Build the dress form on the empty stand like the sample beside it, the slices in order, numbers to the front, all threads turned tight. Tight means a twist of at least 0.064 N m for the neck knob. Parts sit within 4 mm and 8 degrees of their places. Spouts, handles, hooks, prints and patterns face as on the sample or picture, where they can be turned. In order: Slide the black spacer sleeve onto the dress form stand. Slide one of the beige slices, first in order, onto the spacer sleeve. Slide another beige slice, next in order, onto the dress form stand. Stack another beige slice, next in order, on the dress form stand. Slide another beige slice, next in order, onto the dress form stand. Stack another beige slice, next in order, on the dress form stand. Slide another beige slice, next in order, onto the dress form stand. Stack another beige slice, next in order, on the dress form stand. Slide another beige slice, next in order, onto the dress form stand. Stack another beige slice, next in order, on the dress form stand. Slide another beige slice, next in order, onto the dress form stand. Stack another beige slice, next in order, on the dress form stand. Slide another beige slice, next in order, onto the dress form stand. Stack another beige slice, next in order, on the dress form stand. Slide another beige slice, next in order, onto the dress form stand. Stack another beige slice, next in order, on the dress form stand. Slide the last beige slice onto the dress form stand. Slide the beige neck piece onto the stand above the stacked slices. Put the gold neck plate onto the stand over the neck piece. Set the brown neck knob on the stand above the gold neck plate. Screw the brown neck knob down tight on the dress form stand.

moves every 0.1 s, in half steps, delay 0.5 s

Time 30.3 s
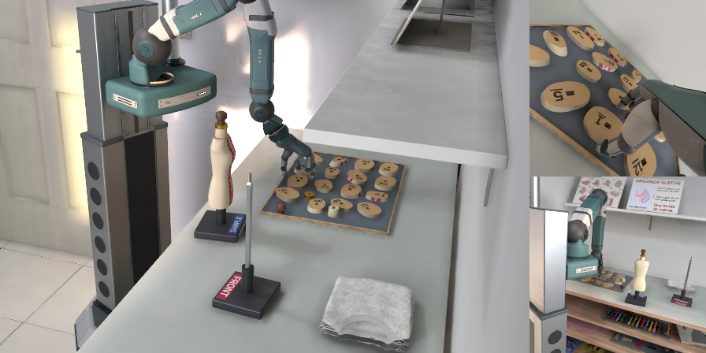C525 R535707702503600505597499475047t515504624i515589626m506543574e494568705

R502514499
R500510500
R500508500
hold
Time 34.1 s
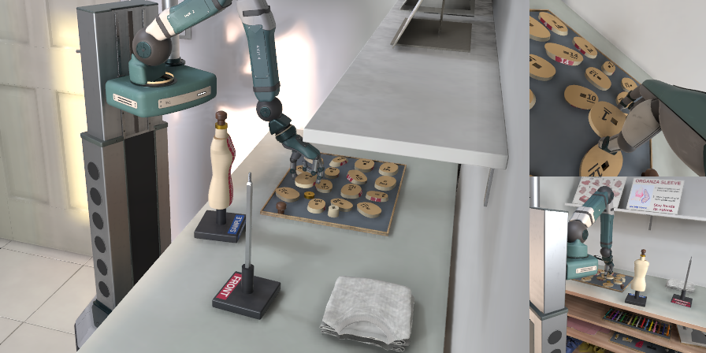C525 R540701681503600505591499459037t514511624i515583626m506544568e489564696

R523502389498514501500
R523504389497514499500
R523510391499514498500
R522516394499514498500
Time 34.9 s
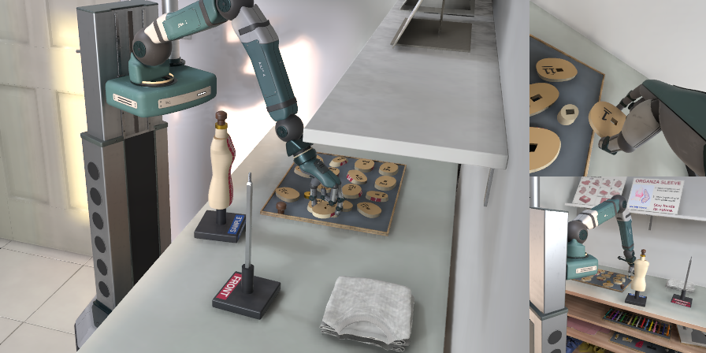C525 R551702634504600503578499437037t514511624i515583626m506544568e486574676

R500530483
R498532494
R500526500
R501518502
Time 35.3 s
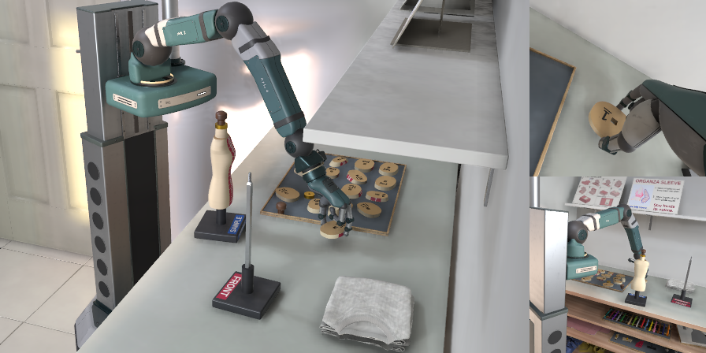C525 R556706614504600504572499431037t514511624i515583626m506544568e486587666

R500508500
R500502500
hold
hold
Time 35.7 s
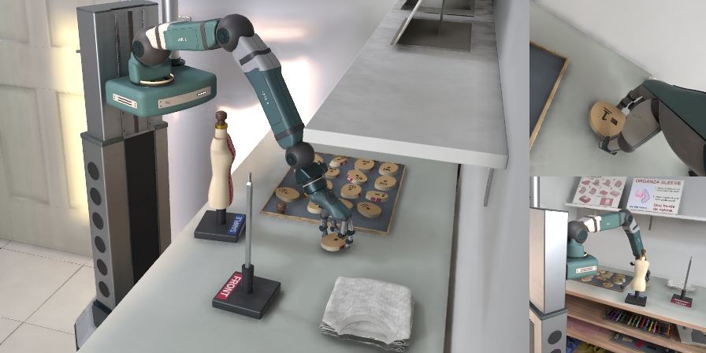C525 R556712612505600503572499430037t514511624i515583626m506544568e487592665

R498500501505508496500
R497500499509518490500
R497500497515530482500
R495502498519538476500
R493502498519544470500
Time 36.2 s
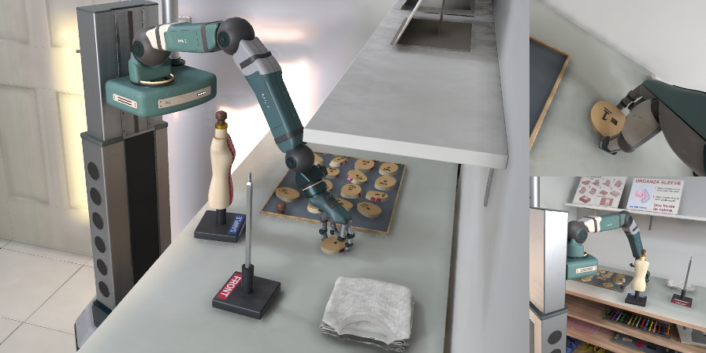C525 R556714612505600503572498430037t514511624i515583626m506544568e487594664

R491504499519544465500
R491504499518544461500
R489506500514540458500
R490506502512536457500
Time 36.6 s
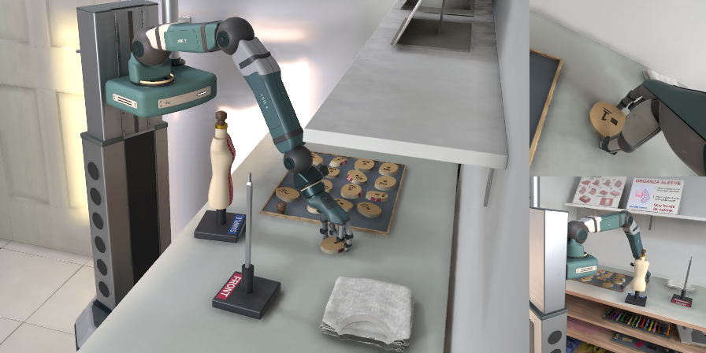C525 R556714612515598509559498419037t514511624i515583626m506544568e486594664

R492506501508530459500
R496506500505520466500
R496504500502512478500t501503500i501497500
R498504501502506489500t500501500i500499500
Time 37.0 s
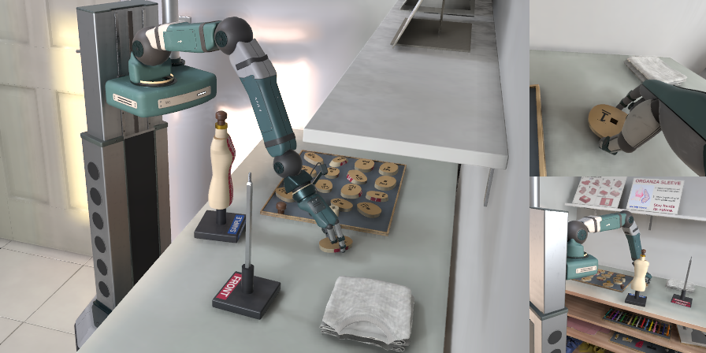C525 R556714612540591513534499406037t514511624i515583626m506544568e486594663

Rt500499500i500501500
Rt499497500i499503500
Rt499494500i500505500
Rt499493500i500505500m500500503
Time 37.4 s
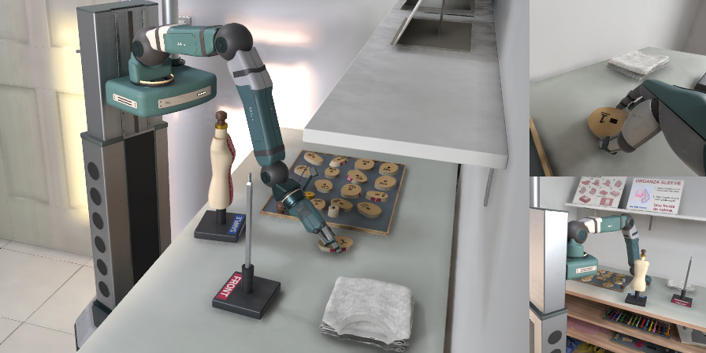C525 R555714612568573507511499401037t514511624i515583626m506544568e486598662

Rt499493500m500500504
Rt500494500m500500505
R499498498
R499486498m500500502
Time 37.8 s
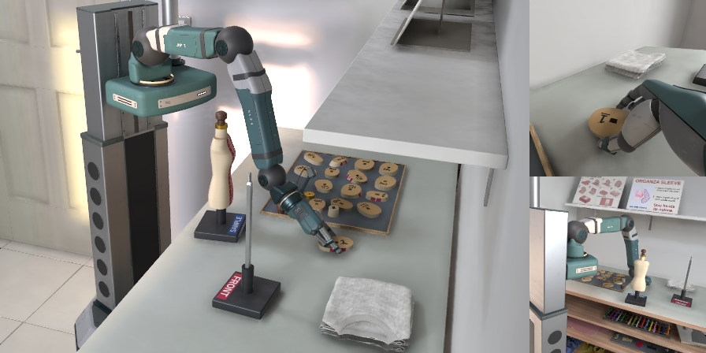C525 R555714612570571506509499400040t515510625i515586626m506544568e486599662

R500474500t500503500i500496500
R501476504501498504500t500510500i500490500m500500501
R507482506504496511500t500510500i500490500
R512488510509490524500t500510500i500496500
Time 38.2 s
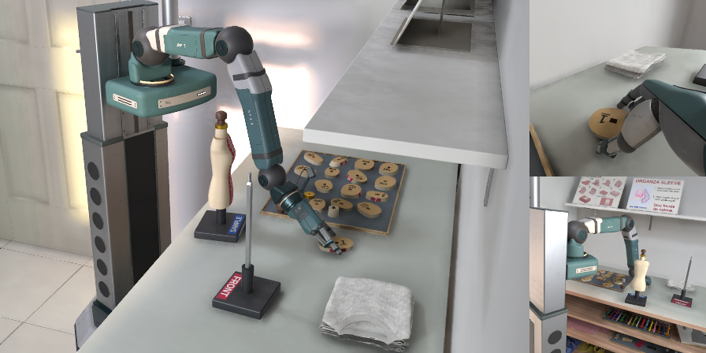C525 R555714612570571506509499400049t515502625i515590626m506543573e486599662

R518488513511484536500t500507500i500496500
R520488514512476545500t500501500i500495500m500500499
R520488514511470547500t500501500i500497500m499500500
R518490513509466548500i500498500
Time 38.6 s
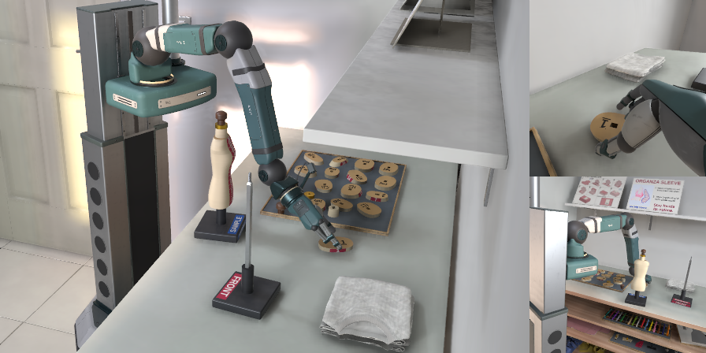C525 R555710613569572507510500400041t515507625i515583626m506543574e486594663

R518494513508462544500t500505499i500496499m500500498
R518496513505456541500t500502500i500501500m501500500
R516496513502452535500
R514498514499450530500i500502500
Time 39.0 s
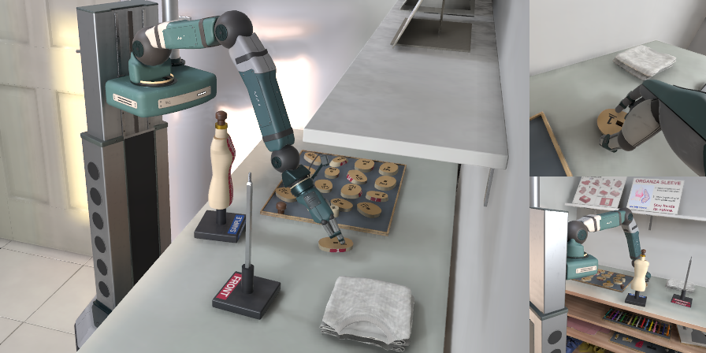C525 R558708616545587521522512403031t515514625i515577626m506543574e486589665

R514498514497448527500m500500501
R513498512496448523500
R511500513496450517500
R509500512496462512500
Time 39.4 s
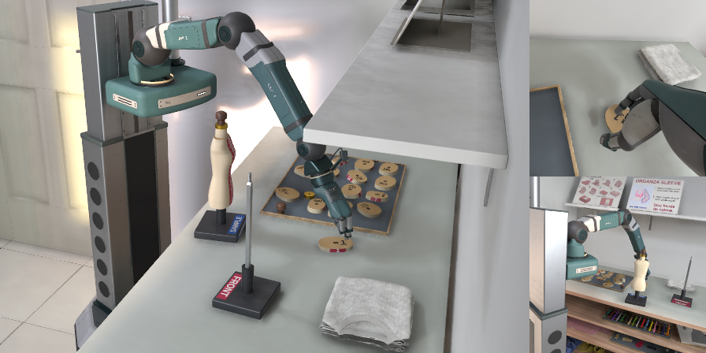C525 R560707619512594532540525412027t515517624i515575625m506543573e488592666

R505500509496474508500
R504500505
R503498501500496500500
R500500500500500500500
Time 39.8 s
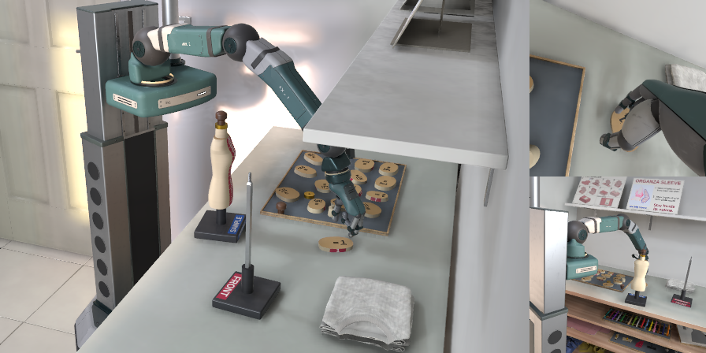C525 R562707621481594529565535432029t515516625i515577625m507543574e491599667

hold
hold
hold
R491498505
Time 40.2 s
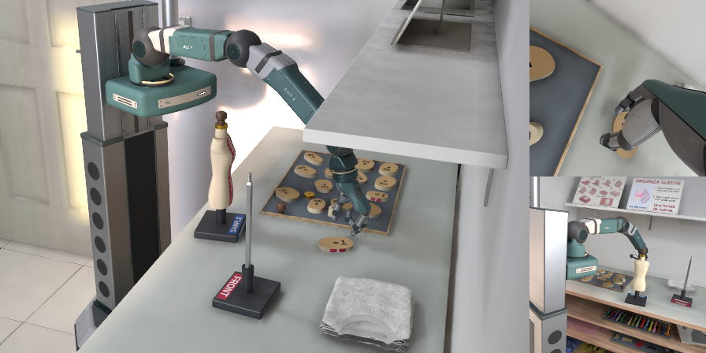C525 R563707623470593522575537446029t515516625i515577625m507543574e492603668

R485500510
R488508509
R493520505
R498522501
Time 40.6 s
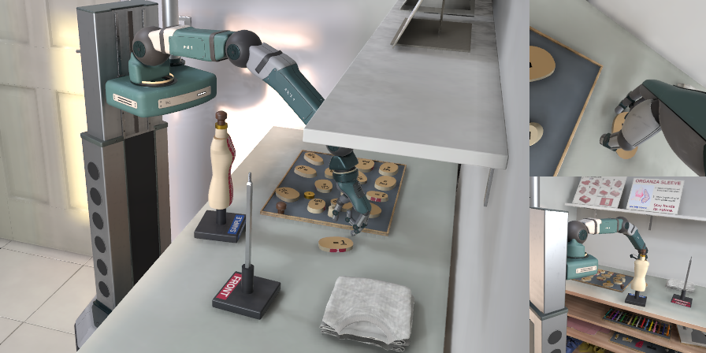C525 R563707623470593522575538446029t515516625i515577625m507543574e493603668

R499518498
R498510494
R497504486500502500500
R498500473500504500500
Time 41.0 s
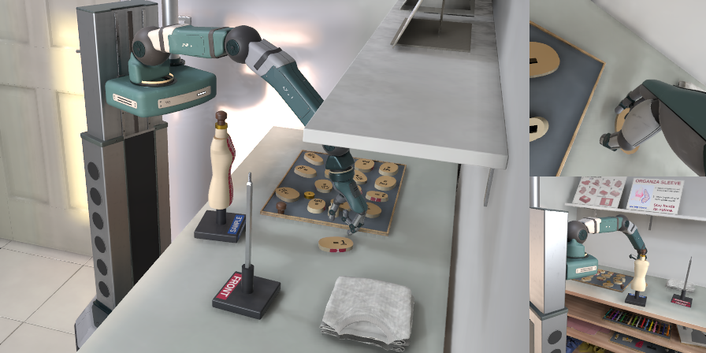C525 R560709625470593522575537446029t515516625i515577625m507543574e492601669

R499500464500506500500i500501500
R495500459500506500500
R490500457500506500500
R484500457500506500500
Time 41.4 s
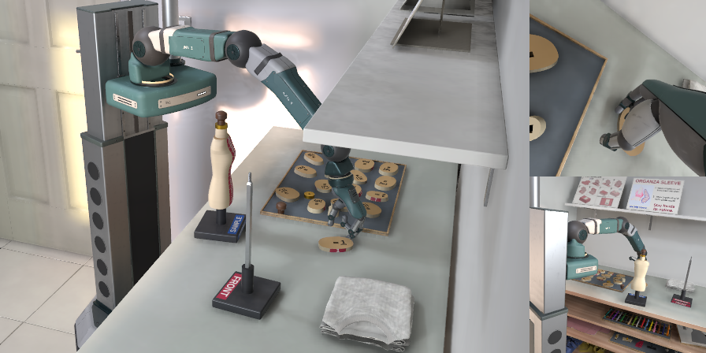C525 R560711624470593522575538446029t515516625i515577625m507543574e492603668

R480500458500508500500
R475500460500508500500
R470500464500508500500
R465500468500508500500
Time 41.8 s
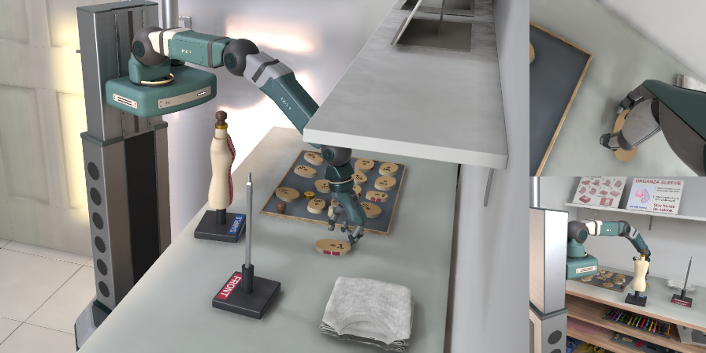C525 R559711616470593523573538443029t515516625i515577625m507543574e491608666

R462500473500508500500
R463500480500506500500
R465500485500504500500
R471500491500504500500
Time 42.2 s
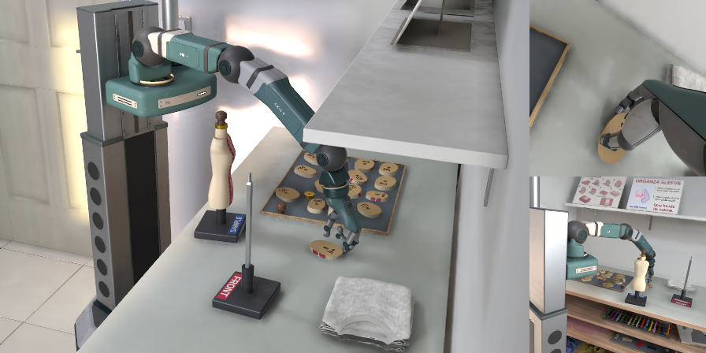C525 R554711607472593525569538438029t515516625i515577625m507543574e487611661

R481498494
R493488498
R500476500t500494500i500506500
R503478501498492501500t500488500i500512500
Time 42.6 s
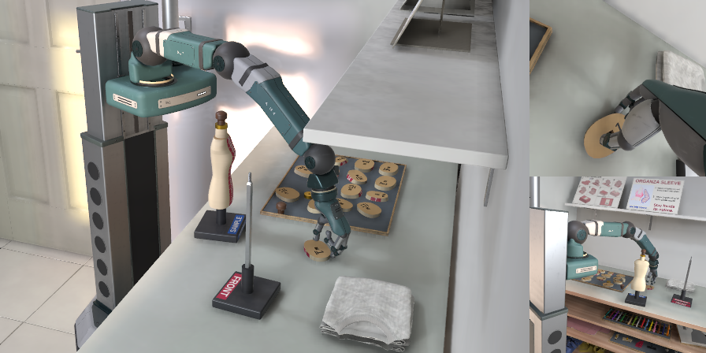C525 R547711602473593526566538435029t515516625i515577625m507543574e484607658

R500488504494482500500
R498494507489468500500
R497494510484458502500
R496496512478452499500
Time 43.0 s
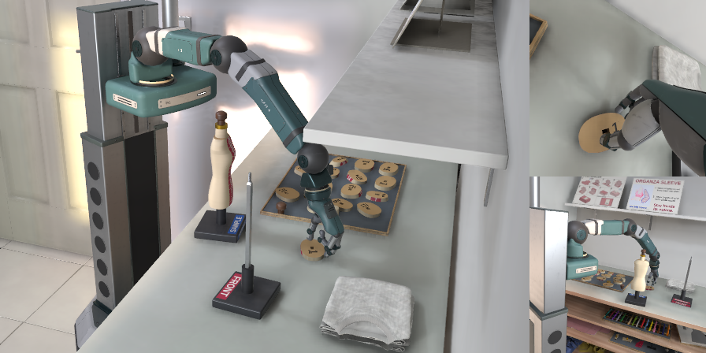C525 R544709602474593527565538434030t515516625i515578625m507543574e483604658

R494498513474450499500
R492498514469452497500
R491498516466454494500
R489498517460460489500
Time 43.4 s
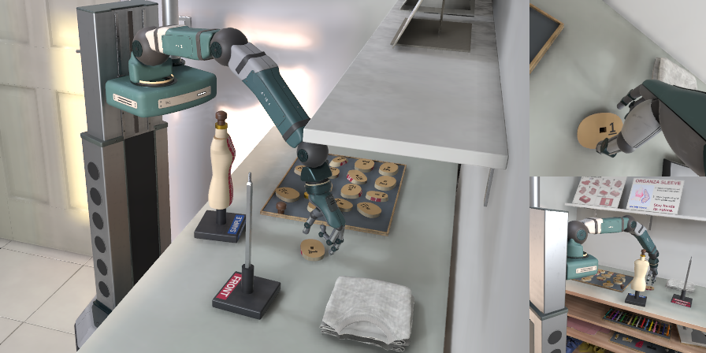C525 R544707602469594513578533447047t515504625i515589625m507543574e483598659

R487498518458464486500
R485500516458472484500
R485500516459478481500
R488500513467484485500
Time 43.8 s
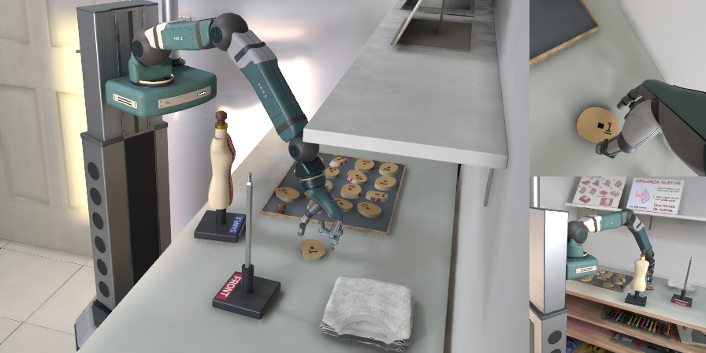C525 R542706604472594481594522472047t515504625i515589625m507543574e483588662

R491500510477490489500
hold
hold
R499500498500500500500
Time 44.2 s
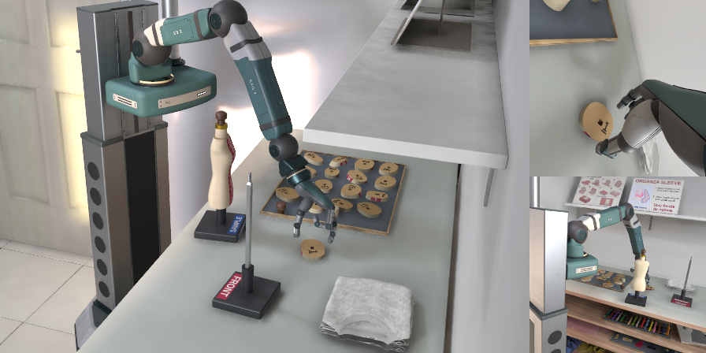C525 R540706606488587452599507488047t515504625i515589625m507543574e482583664

hold
hold
R504502494
R508506488498500501500
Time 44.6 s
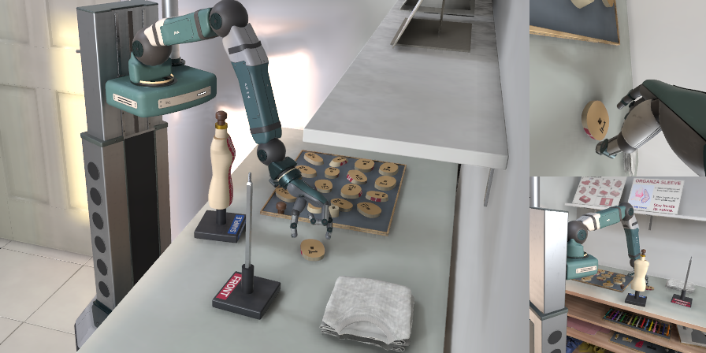C525 R539706608497579439600499494047t515504625i515589625m507543574e483583665

R507516489
R502522493497498499500
R501526497
R500530500
R500526500500500500500
R500516500
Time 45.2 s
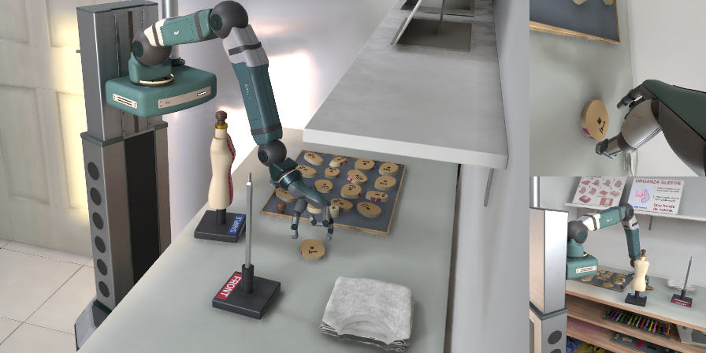C525 R540706606497579439600499494047t515504625i515589625m507543574e483584664

R500508500
hold
hold
Rt500503500i500494500
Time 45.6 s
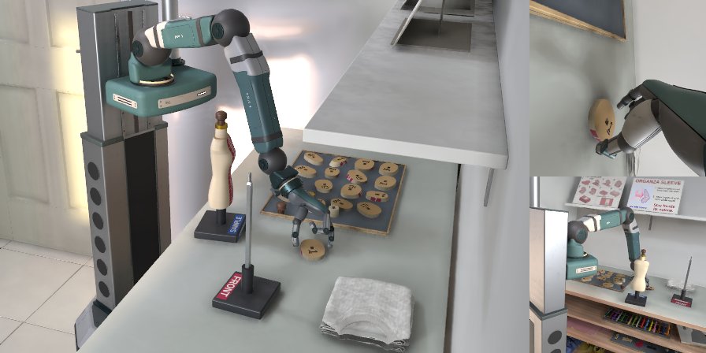C525 R540712605497578438600499494047t515504625i515589625m507543574e484589663

hold
Rt500503500i500494500
Rt500503500i500495500
Rt501503500i500495500
Rt501503500i500495500
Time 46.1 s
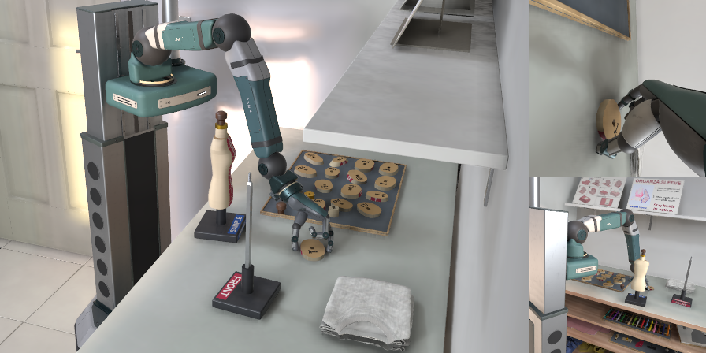C525 R540714605497578438600499494047t515504625i515589625m507543574e484591662

Rt501500500i500499500
Rt501504500i501495500m500500498
R503500501m500500497
R511500507502500499500t500506500m500500497
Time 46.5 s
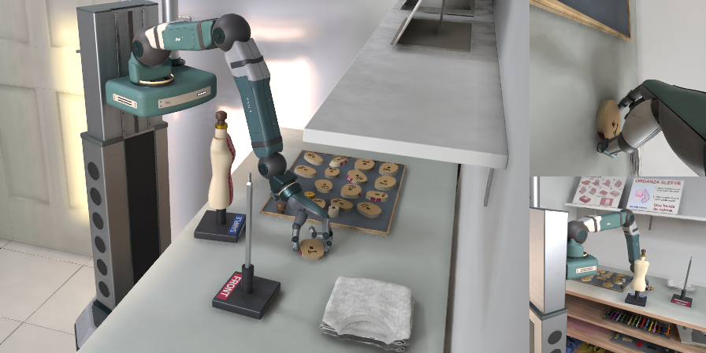C525 R540714605497578438600499494041t514506625i515582625m507543574e484591662

R522500513506500500500i500495500m500500497
R526498514508500499500m500500497
R526498512506500500500t501506500m500500497
R515494507
R505490502m500500498
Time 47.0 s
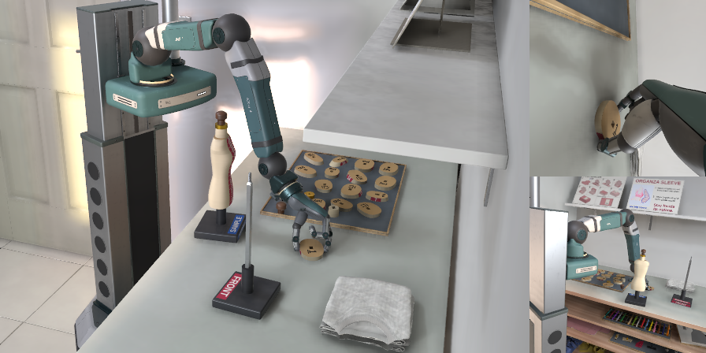C525 R541714606498579438600499494039t515507625i516579625m507543572e485591663

R501482502
R501478502
R500478500
R500480500
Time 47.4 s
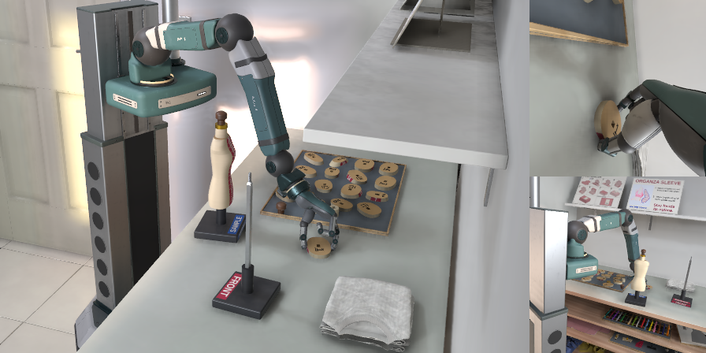C525 R546714608498581442600499495039t515508624i515580626m507543569e486592664

R500488500
hold
hold
R499486498
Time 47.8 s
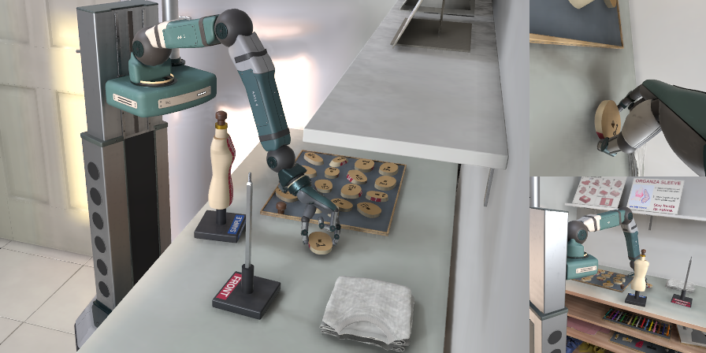C525 R546710608498581442600499495039t515508624i515580626m507543567e486588665

R499468498
R496448495500502500500
R492432490
R484420480500504500500
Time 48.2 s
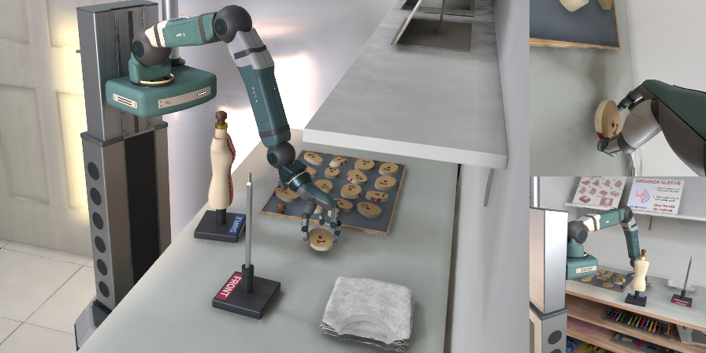C525 R546708609498581442600499495039t515508624i515580626m507543567e485587665

R478410470500506500500
R468412459500508500500
R462416450500510500500
R460418444500512500500
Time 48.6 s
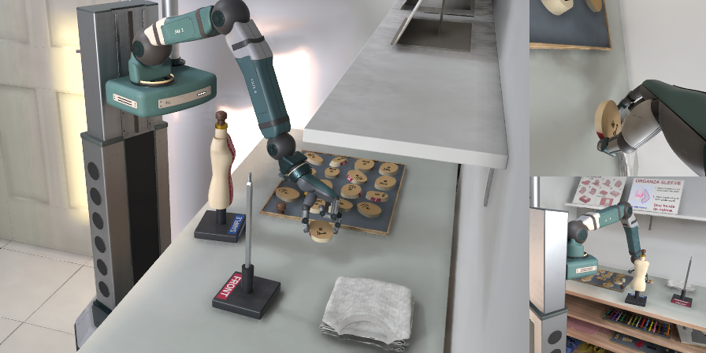C525 R546700608498581442600499494039t515508624i515580626m507543567e484582666

R460418444500512500500
R458420445498510501500
R458420445498510501500
R458420445497510499500
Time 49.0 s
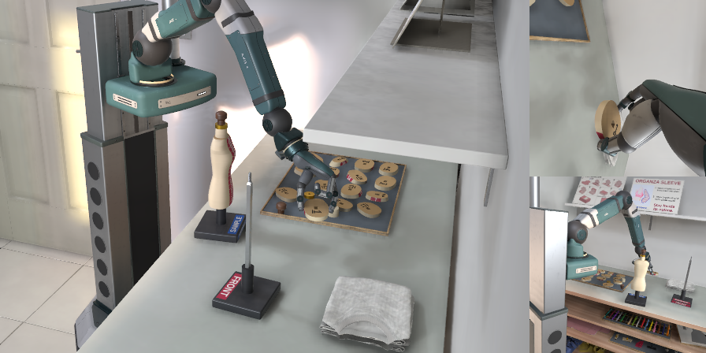C525 R539679600494581442599498488039t515508624i515580626m507543567e474566669

R458420443497512499500
R458420443498512501500
R458420445498510501500
R458420443498510501500
